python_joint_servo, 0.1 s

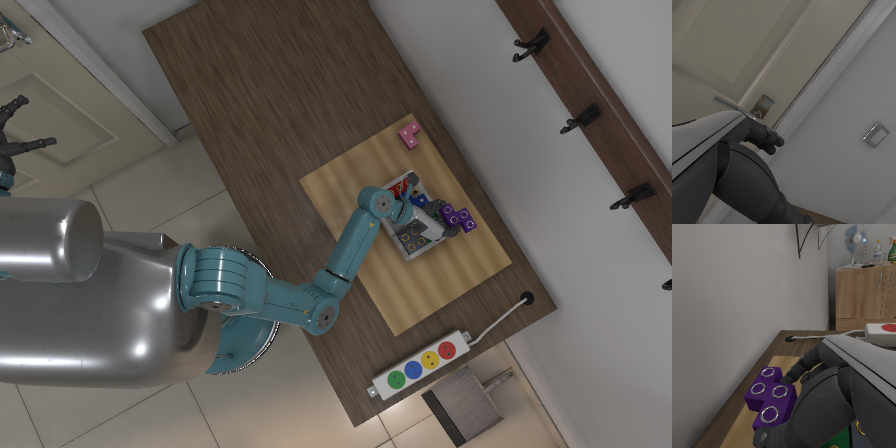R joints -10 27 33 96 -27 -83 141, 247 -719 86, 40 -65 -64, -85 -52 0, 34, tips 15 13 124, 15 80 125, 7 44 66. L joints -26 14 15 141 46 -27 59, 401 237 255, 64 -76 -13, -77 -63 -7, 96, tips 15 12 123, 21 -106 124, 4 -106 125. Torso joints 349. Camera 4 -452 1371, 16 1 -99, 3 -100 -1
right.servo_j([-0.169, 0.474, 0.584, 1.684, -0.463, -1.443, 2.453])
right.gripper.move(0.034)
right.move_thumb(0.015, 0.013, 0.124)
right.move_index(0.015, 0.080, 0.125)
right.move_middle(0.007, 0.044, 0.066)
left.servo_j([-0.453, 0.244, 0.254, 2.457, 0.799, -0.469, 1.030])
left.gripper.move(0.096)
left.move_thumb(0.015, 0.012, 0.123)
left.move_index(0.021, -0.106, 0.124)
left.move_middle(0.004, -0.106, 0.125)
torso.move(0.349)

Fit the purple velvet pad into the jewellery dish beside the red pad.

right.servo_j([-0.182, 0.412, 0.523, 1.843, -0.520, -1.565, 2.444])
right.gripper.move(0.019)
right.move_thumb(0.015, 0.028, 0.123)
right.move_index(0.016, 0.066, 0.124)
right.move_middle(0.007, 0.044, 0.064)
left.servo_j([-0.453, 0.244, 0.255, 2.458, 0.799, -0.470, 1.031])
